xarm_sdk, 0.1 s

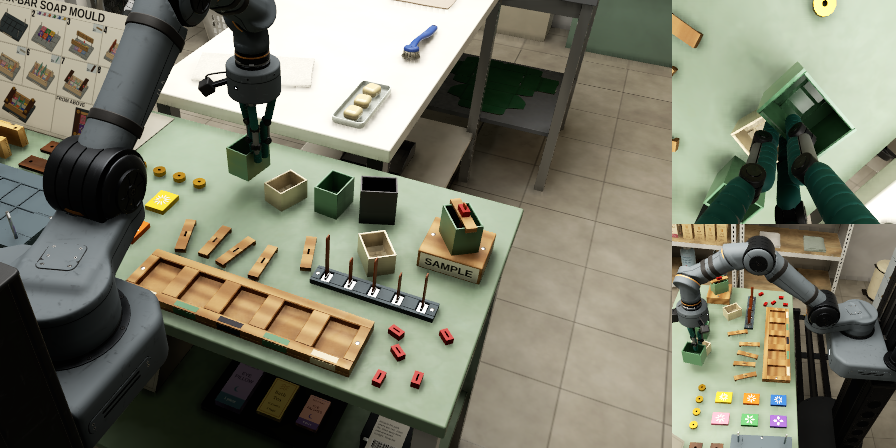R 648 67 101, 2 0 -100, 16 99 0, 8. Base. Camera -326 -527 847, 71 31 -63, 42 -91 3
arm.set_servo_cartesian([648.3, 67.0, 100.8, 179.9, 0.9, 170.5])
arm.set_gripper_position(56)
base.move(0.0, 0.0, 0.0)

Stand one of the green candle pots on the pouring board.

arm.set_servo_cartesian([598.1, 52.2, 114.8, 179.9, 0.2, 172.0])
arm.set_gripper_position(0)
